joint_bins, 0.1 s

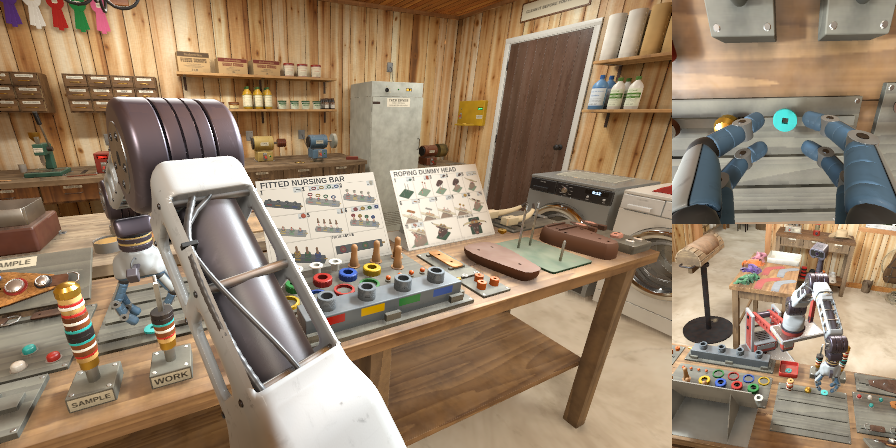R joints 15 41 73 0 67 -72, 954 -176 62, 0 1 -100, 55 84 1, 40, tips 19 -28 146, 18 28 146, -18 28 146, -18 -28 146. Torso joints 313. Base. Camera 291 112 468, 51 -80 -33, -84 -54 0

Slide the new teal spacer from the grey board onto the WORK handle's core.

128 128 128 128 128 128 80 128 128 128 128 128 128 128 128 128 128 128 128 128 128 128 128
